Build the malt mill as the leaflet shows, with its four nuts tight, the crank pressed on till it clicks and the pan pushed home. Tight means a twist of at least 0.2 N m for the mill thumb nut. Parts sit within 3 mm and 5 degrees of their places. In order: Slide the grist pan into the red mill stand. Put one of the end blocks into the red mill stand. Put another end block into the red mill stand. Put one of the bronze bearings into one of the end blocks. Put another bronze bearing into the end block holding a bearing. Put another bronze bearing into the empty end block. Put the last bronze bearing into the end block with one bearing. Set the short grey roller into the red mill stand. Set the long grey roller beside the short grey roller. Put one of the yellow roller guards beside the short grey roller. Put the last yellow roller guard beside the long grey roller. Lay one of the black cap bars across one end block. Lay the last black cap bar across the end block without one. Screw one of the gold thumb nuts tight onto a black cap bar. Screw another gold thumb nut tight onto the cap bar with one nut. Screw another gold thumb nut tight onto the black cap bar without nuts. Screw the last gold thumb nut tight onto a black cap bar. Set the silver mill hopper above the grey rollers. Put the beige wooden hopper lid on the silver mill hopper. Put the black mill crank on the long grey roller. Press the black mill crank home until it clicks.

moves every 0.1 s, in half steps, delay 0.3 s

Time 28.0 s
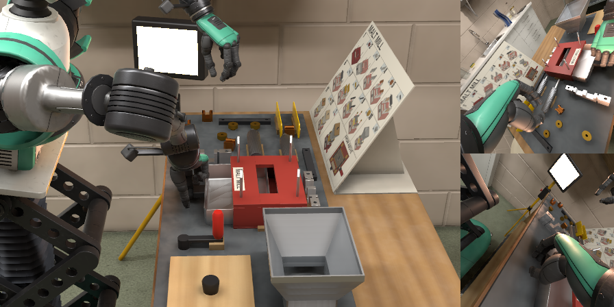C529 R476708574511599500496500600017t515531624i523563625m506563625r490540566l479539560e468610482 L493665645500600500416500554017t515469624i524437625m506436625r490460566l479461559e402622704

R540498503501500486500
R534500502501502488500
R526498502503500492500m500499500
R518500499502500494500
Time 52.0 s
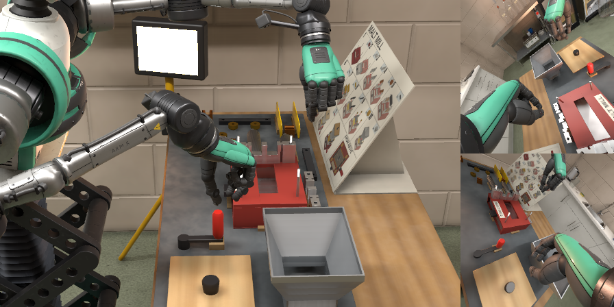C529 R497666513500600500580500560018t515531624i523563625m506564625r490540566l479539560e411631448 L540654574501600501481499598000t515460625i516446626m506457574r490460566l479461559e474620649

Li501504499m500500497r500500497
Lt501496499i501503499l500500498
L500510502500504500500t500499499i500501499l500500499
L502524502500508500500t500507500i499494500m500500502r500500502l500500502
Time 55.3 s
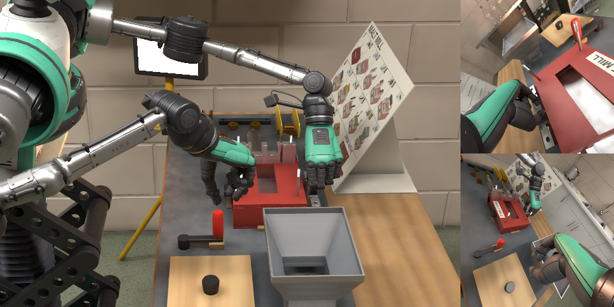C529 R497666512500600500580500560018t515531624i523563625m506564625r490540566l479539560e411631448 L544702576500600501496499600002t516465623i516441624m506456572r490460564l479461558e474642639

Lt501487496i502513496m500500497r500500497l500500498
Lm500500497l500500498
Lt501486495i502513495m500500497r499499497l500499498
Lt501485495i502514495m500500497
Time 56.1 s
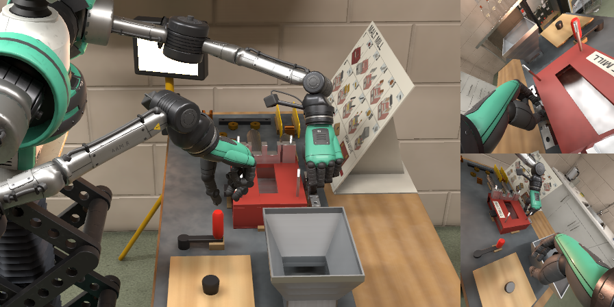C529 R497666512500600500580500560018t515531624i523563625m506564625r490540566l479539560e411631448 L544702576500600501496499600000t516464623i516443624m506456565r490459557l479459552e474642639

L498434500i503515494m500500499r500498499
L498410500
L496396498e505450516
L494388496e505444514
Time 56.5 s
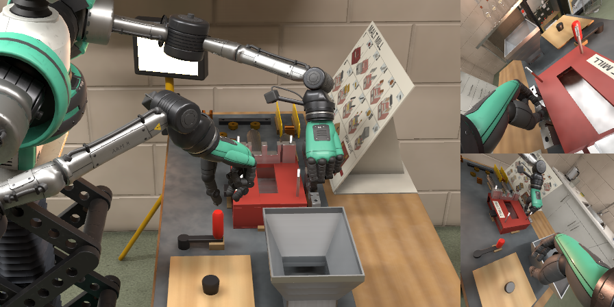C529 R497666512500600500580500560018t515531624i523563625m506564625r490540566l479539560e411631448 L544698576500600501496499600000t515463623i516442625m506455563r490458557l478458551e474640640

L492386493500498500500e503446510
L490388493500490500500e499450516
L488392493500480500500e495450522
L484402493500472502500e492452526
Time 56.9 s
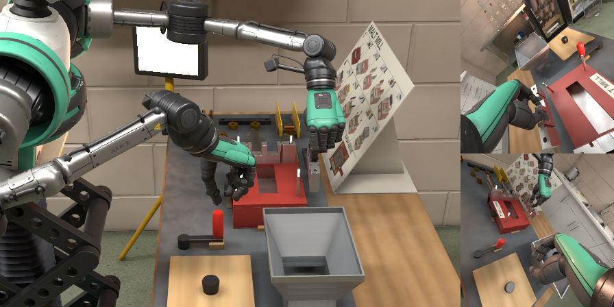C529 R497666513500600500580500560018t515531624i523563625m506564625r490540566l479539560e411631448 L543679575500600501496499600000t515463623i517442625m506455562r490457556l478458551e475631644

L483408491500466500500e490452527
L481422489500464500500e488456527
L483428489500462500500e489456521
L483440489500462502500e489458515
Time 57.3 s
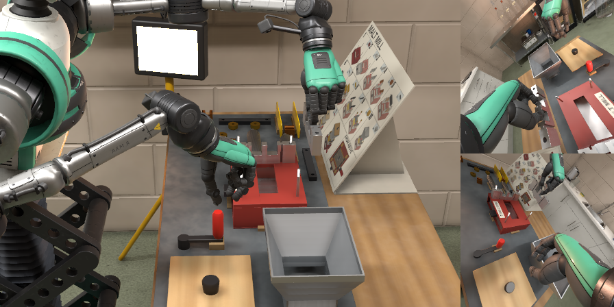C529 R497666512500600500580500560018t515531624i523563625m506564625r490540566l479539560e411631448 L541657574500600501483499599000t515463623i517442625m506455562r490457556l478458551e474621648

L481444487498462500500
L479456489500462500500t503486495
L479462489500462500500
L477472486500462500500
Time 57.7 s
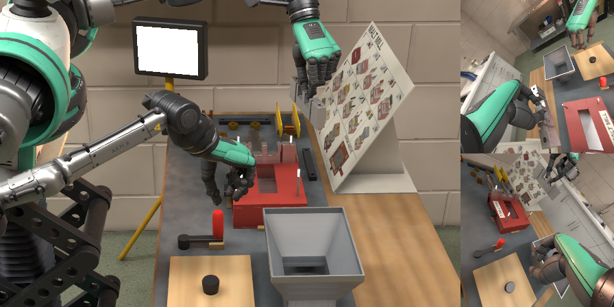C529 R497666512500600500580500560018t515531624i523563625m506564625r490540566l479539560e411631448 L537642572500600501458499591000t515463623i517442625m506455562r490457556l478458551e472612653

L479480487500460500500
L479490487500460500500
L479498487500462500500e490466495
L479506487500462500500e490470495
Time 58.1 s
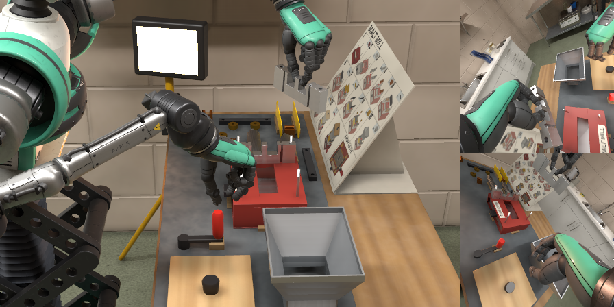C529 R497666513500600500580500560018t515531624i523563625m506564625r490540566l479539560e411631448 L533635569500600500435500576000t516463623i517442625m506455562r490457556l478458551e470605655

L479512489500462500500
L479524489500462500500
L481528487500462500500
L481538487502462500500
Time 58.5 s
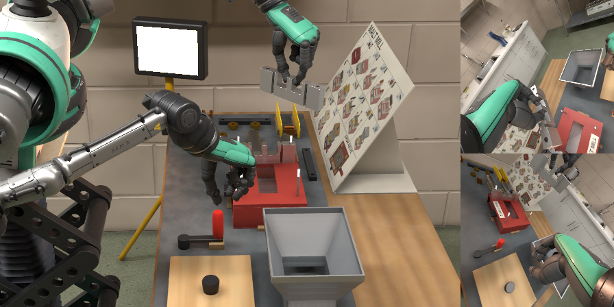C529 R497666513500600500580500560018t515531624i523563625m506564625r490540566l479539560e411631448 L529634567500600500417500556000t516463623i517442625m506455562r490457556l478458551e468599654

L483546489502460500500
L483556491500460500500
L485564491500462500500e510502469
L484576493500466500500e512510471
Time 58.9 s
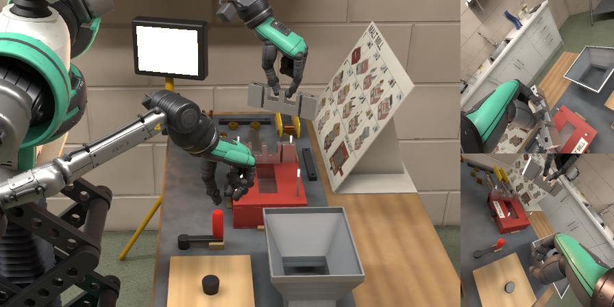C529 R497666513500600500580500560018t515531624i523563625m506564625r490540566l479539560e411631448 L525641564500600500405500531000t516464623i517442625m506455562r490457556l478458551e468597651

L488582493500472500500e514518471
L490578495500482500500
L494564498500492500500
L496536500
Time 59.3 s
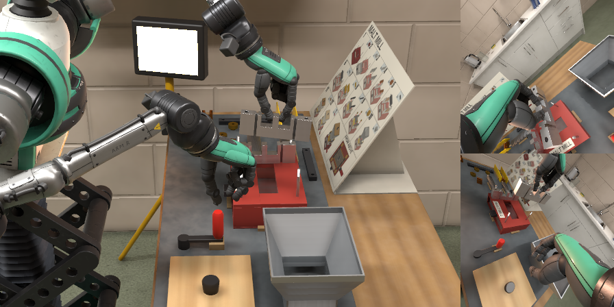C529 R497666513500600500580500560018t515531624i523563625m506564625r490540566l479539560e411631448 L522654562500600500400500505000t516464623i517442625m506455562r490457556l478458551e470598645

L496518500
hold
hold
L500498500
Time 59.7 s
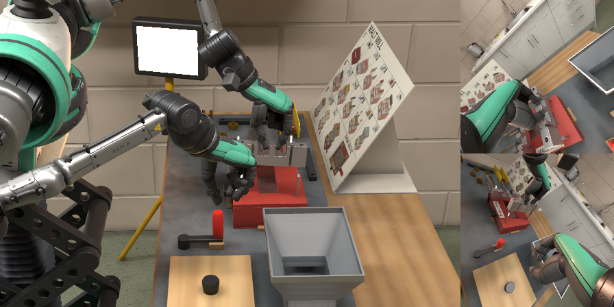C529 R497666512500600500580500560018t515531624i523563625m506564625r490540566l479539560e412632448 L520668562500600500400500497000t516464623i517442625m506455562r490457556l478458551e472603642

hold
hold
hold
hold
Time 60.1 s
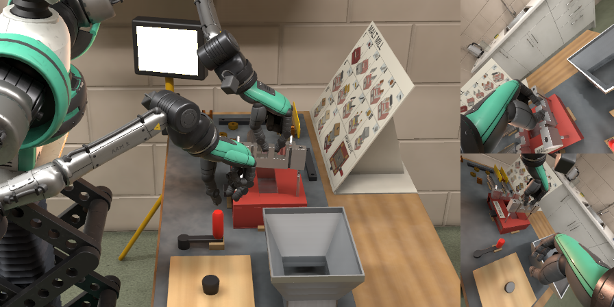C529 R497666512500600500580500560018t515531624i523563625m506564625r490540566l479539560e412632448 L520668562500600500400500497000t516464623i517442625m506455562r490457556l478458551e472603642

hold
L496498498502494494500
L494500496503488488500
L494500496503490490500
L498500500
L500502502
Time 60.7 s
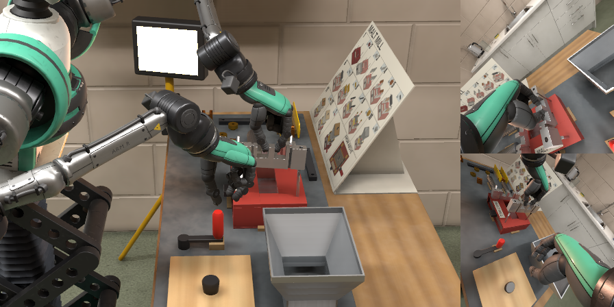C529 R497666513500600500580500560018t515531624i523563625m506564625r490540566l479539560e412632448 L520668562501600500400501495000t516464623i517442625m506455562r490457556l478458551e472603642

L500504502
L500504500
L500504500
L498502500
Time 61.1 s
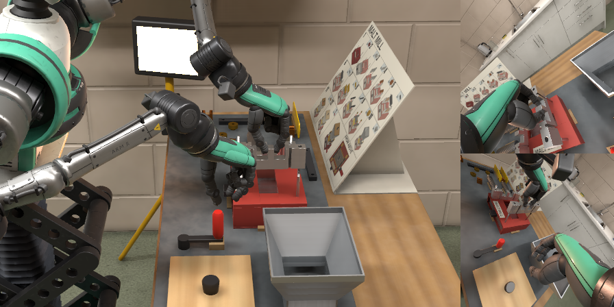C529 R497666512500600500580500560018t515531624i523563625m506564625r490540566l479539560e412632448 L520669561506600501401506491000t516464623i517442625m506455562r490457556l478458551e473602640

hold
L498500500
L500500498
L500502500
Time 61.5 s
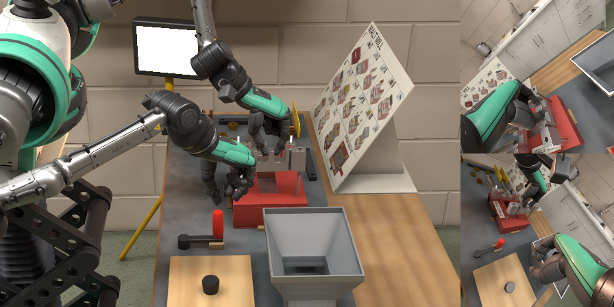C529 R497666512500600500580500560018t515531624i523563625m506564625r490540566l479539560e412632448 L520670561506600501401506491000t516464623i517442625m506455562r490457556l478458551e473603640

hold
L500500502
L500502502
L498506502
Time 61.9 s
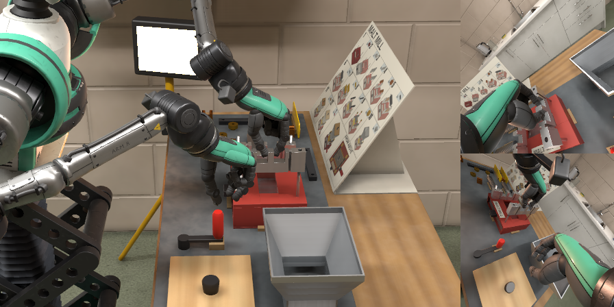C529 R497666512500600500580500560018t515531624i523563625m506564625r490540566l479539560e412632448 L520671561506600501401506491000t516464623i517442625m506455562r490457556l478458551e473603640

L498510500
Lt503486495
L500502498
hold
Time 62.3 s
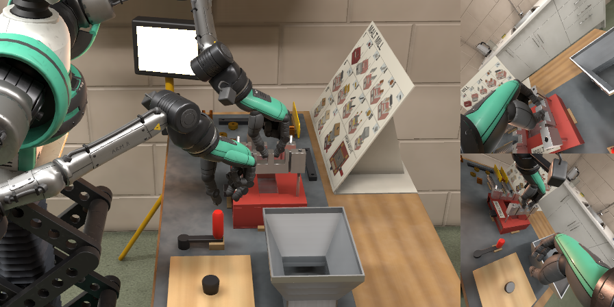C529 R497666512500600500580500560018t515531624i523563625m506564625r490540566l479539560e412632448 L520672561505600501401506491000t516464623i517442625m506455562r490457556l478458551e473604640

hold
hold
L500500500
L500504500
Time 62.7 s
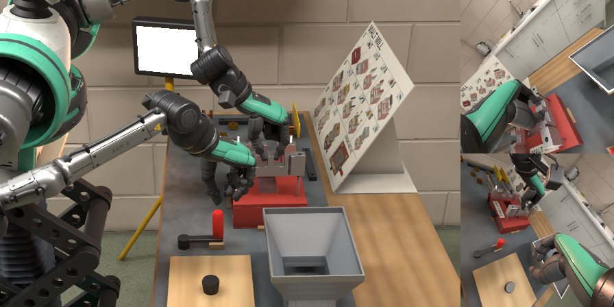C529 R497666512500600500580500560018t515531624i523563625m506564625r490540566l479539560e412632448 L520673561505600501401506491000t517464623i517442625m506455562r490457556l478458551e473604639

L500506500e500498494
L498504502
L498502500
L498502496
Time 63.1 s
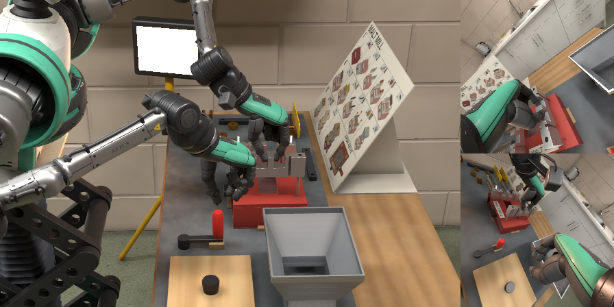C529 R497666512500600500580500560018t515531624i523563625m506564625r490540566l479539560e412632448 L520674561505600501401506491000t517464623i517442625m506455562r490457556l478458551e473605639

L500502498
L500500504
L500500502
L500498498
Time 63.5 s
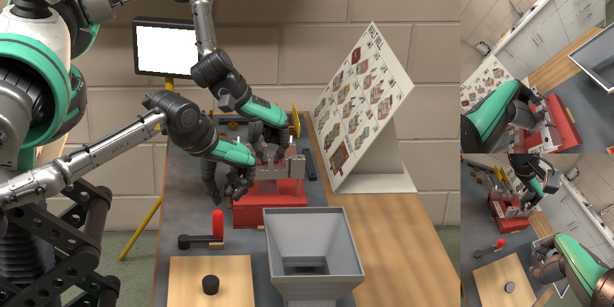C529 R497666513500600500580500560018t515531624i523563625m506564625r490540566l479539560e412632448 L520675561506600501401506491000t516464623i517442625m506455562r490457556l478458551e473605639

L500498498
L500498502
L500498502
L500498498
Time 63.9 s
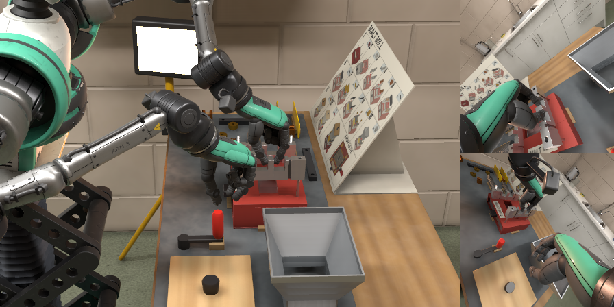C529 R497666513500600500580500560018t515531624i523563625m506564625r490540566l479539560e412632448 L520675561506600501401506491000t517464623i517442625m506455562r490457556l478458551e474605639

L500498498
L500500502
L498502502
L498504500
